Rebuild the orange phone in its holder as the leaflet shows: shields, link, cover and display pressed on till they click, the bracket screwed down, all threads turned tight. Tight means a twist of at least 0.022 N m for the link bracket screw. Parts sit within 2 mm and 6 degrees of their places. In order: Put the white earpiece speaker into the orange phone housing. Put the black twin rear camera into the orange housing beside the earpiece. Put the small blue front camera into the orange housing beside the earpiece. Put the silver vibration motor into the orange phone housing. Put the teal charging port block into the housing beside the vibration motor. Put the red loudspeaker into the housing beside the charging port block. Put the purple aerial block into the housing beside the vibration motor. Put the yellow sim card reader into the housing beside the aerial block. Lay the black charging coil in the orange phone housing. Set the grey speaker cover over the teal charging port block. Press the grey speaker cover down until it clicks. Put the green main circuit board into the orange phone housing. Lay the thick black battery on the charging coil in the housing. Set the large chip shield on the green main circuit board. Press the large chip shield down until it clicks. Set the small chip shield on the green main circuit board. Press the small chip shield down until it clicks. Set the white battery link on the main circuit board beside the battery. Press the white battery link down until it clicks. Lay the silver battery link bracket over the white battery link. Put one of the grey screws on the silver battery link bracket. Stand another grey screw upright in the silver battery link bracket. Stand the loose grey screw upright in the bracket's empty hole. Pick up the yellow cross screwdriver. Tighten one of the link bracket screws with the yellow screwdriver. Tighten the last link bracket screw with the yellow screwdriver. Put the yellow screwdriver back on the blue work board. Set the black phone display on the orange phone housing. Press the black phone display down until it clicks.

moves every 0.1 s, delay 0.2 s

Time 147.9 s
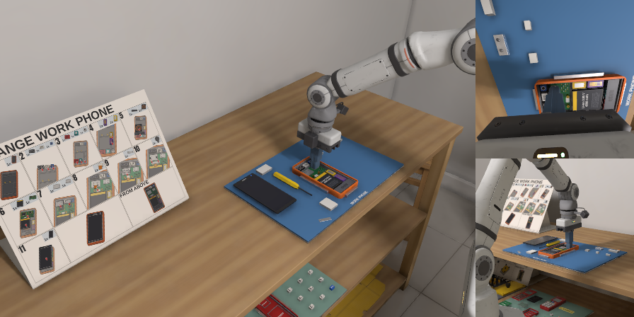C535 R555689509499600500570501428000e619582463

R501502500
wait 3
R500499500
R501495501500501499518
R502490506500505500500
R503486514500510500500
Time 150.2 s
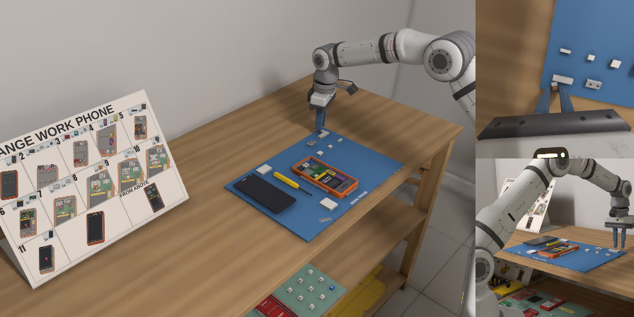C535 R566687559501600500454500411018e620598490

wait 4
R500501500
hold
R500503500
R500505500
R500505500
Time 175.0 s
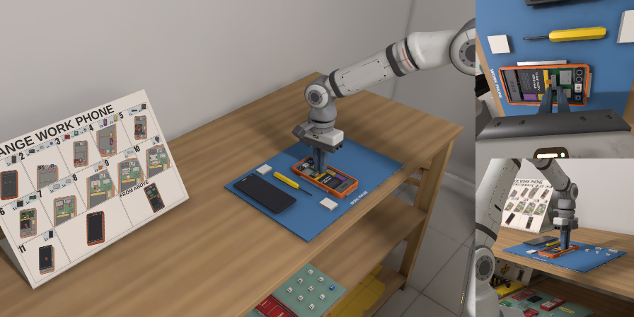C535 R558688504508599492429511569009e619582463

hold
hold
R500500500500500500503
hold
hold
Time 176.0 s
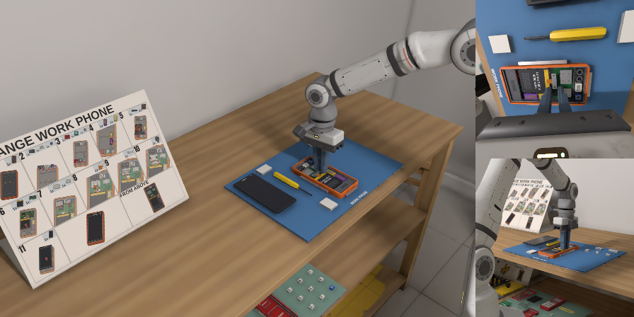C535 R558688504508599492429511569012e619582463

R500496500
hold
hold
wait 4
R500498500
R500496501500500500489
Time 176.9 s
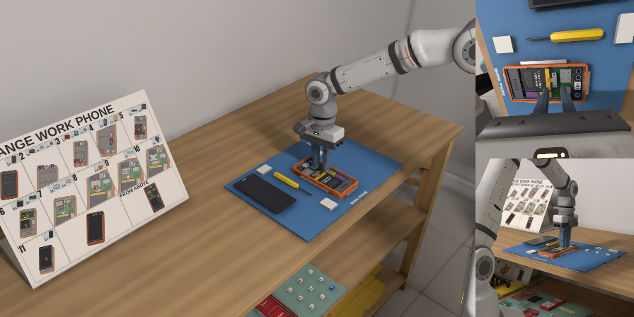C535 R558686504508599492429511569022e620581462

R500494506500500501500
R499494513501500501500
R498495526502499501500
R497497538502499502500
R497500546502499503500
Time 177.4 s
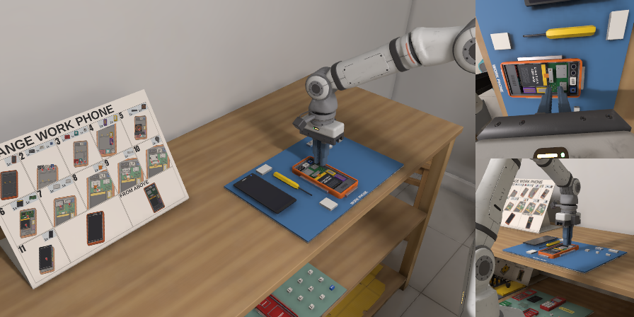C535 R557683510506600493428509569011e620582464

R497500549503499503500
R496501547503499503500
R497502543503499503500
R498504531
R499505518502500501500
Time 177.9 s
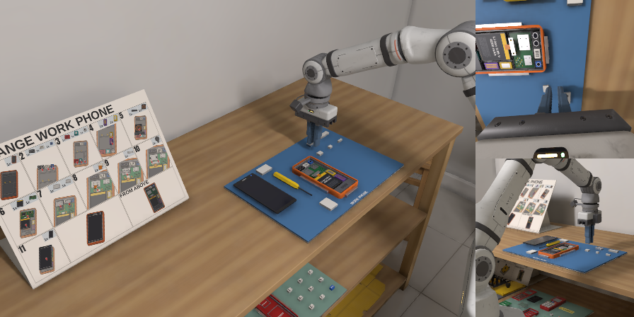C535 R556684534501600497427503568011e618590476

R499505508
R500504503
R500502500
hold
hold
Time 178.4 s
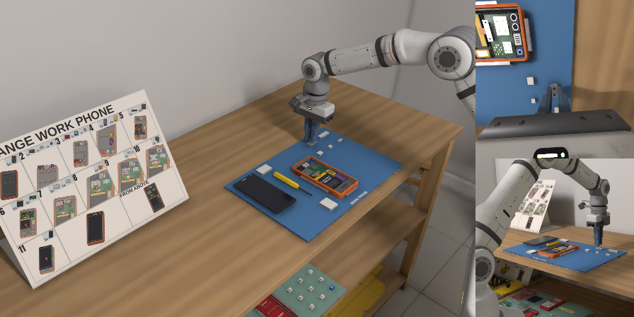C535 R555686539501600499427501568011e617592479

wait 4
R500502500
R500505500500501500500
R500506500
R500504500500501500500
R501502499
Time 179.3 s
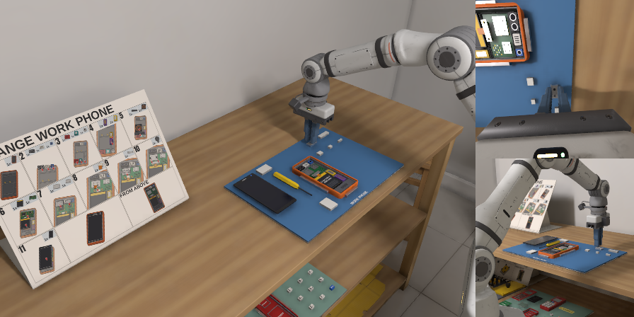C535 R555687539501600499427501569011e616593480

R501502499500501500500
R500501500
hold
hold
R500499500500500500495
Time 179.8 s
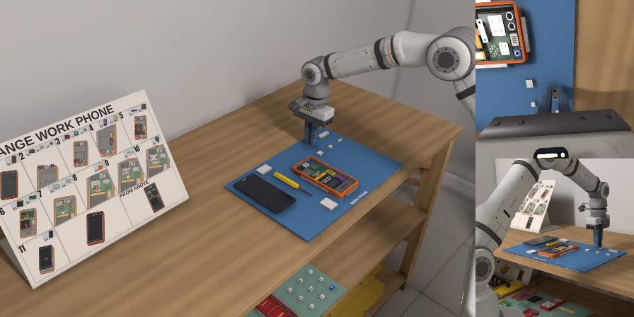C535 R555688539501600499428501569011e616593480

hold
R500500500
hold
hold
hold
R501500499
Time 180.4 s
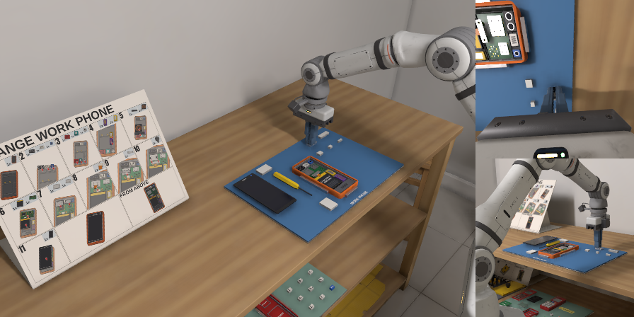C535 R555688539501600499428501569005e616593480

hold
R501500498
hold
hold
hold
hold
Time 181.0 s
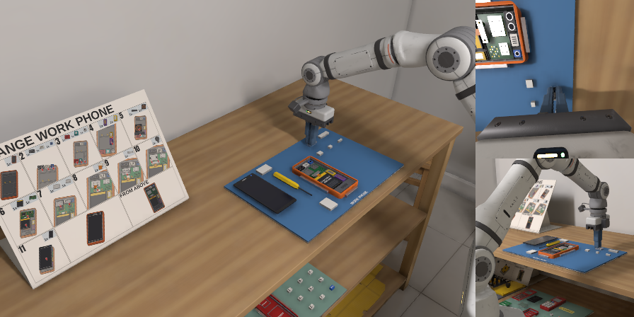C535 R555688539500600499428501569005e616593479

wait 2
R501497500
R501493500
R501489499
R500488499
R499490499
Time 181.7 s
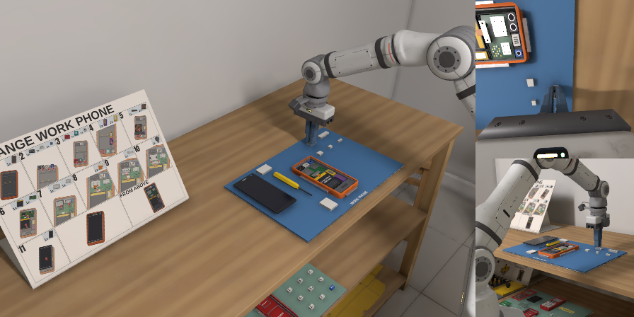C535 R556686539501600499428501569005e617592479

R500493497
R501497488
R501499477
R501499466500501500500
R501499459
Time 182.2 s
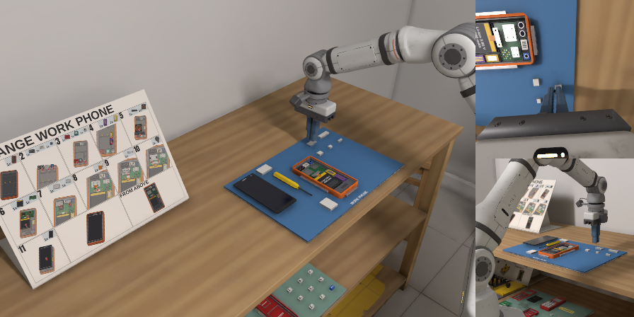C535 R556683534501600499428501569005e618588475

R502499456500501500500
R502499455500501500500
R502500458
R501501462499501500500
R501503472
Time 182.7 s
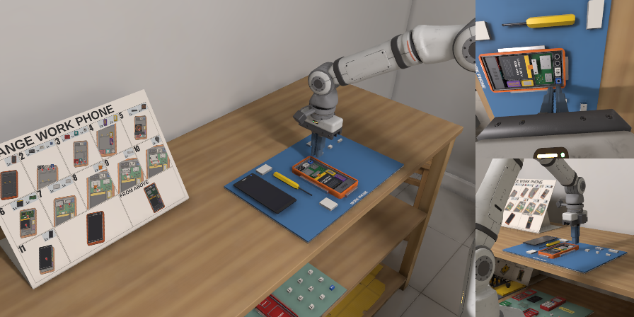C535 R556683511500600500429500571005e622580463

R501505483
R500505493
R500504498
hold
R500501500
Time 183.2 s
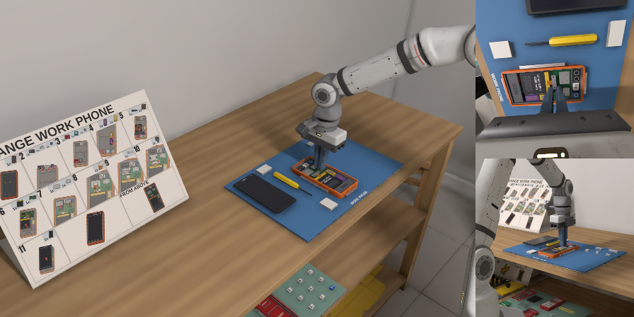C535 R557685502501600499430501571005e623578459

hold
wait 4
R500501500
R500503500
R500503500
R500502500
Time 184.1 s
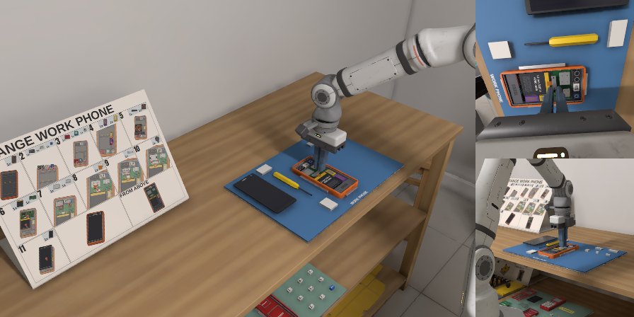C535 R557686502500600499430501571005e622578459

R501502500
R501503500
R500502500
hold
hold
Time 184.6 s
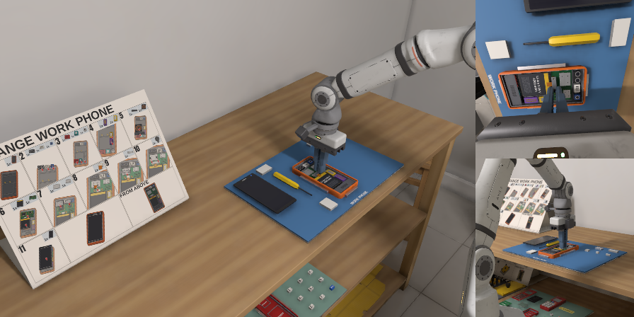C535 R557687502500600499430501571005e622579459

R500500500
R500498500
hold
hold
hold
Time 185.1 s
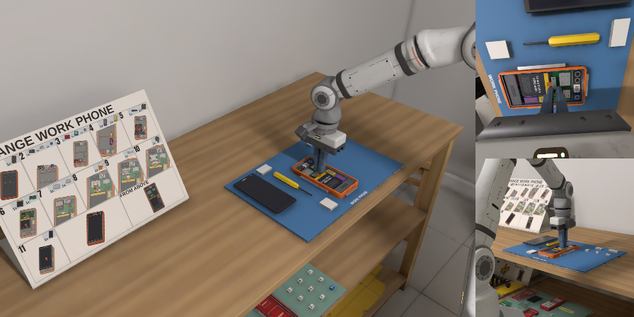C535 R557687502501600499430501571005e622579459

R500501500
hold
R500502499
hold
hold
hold
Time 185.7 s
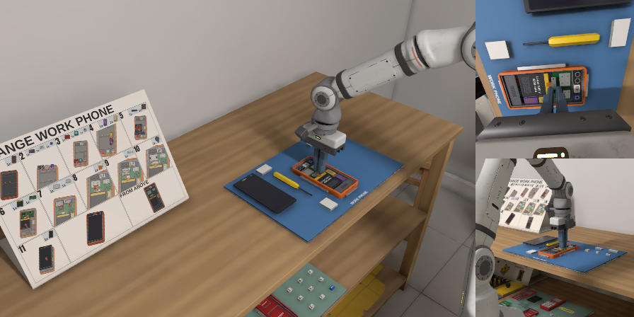C535 R556687502500600499430501571005e622579459

R500499500
R500498500
hold
R500499501
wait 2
R501501500
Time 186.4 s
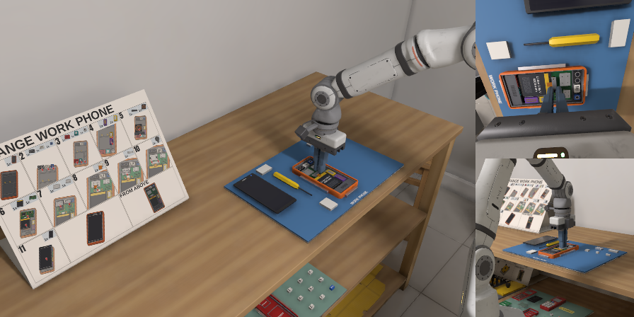C535 R556687503501600499430501571005e622579459

R500503500
R500502500
hold
hold
R501500500
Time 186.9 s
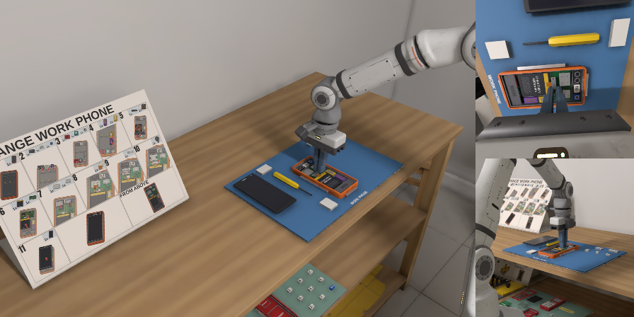C535 R556687503500600499430501571005e622579460

R501499500
R500498499
hold
R500500500
hold
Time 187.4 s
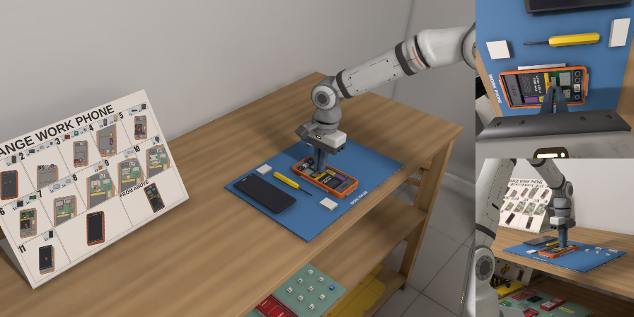C535 R557686502501600499430501571005e622579459

R501502500
R500502499
hold
R500501500
hold
hold
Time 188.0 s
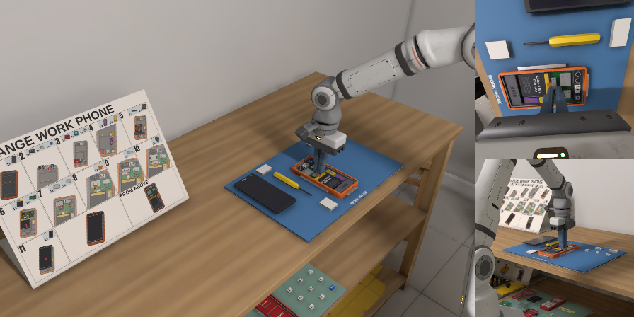C535 R557687502500600499430501571005e622579459

R500502500
hold
R500503500
hold
R501503500
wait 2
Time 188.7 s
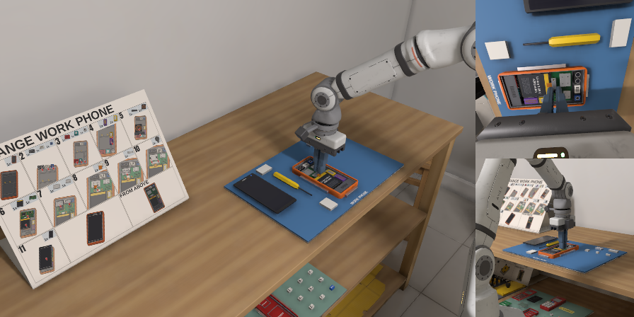C535 R556687502500600499430501571005e622579460

R501499500
R501497500
R500496500501501500500
hold
R499500500500500500500
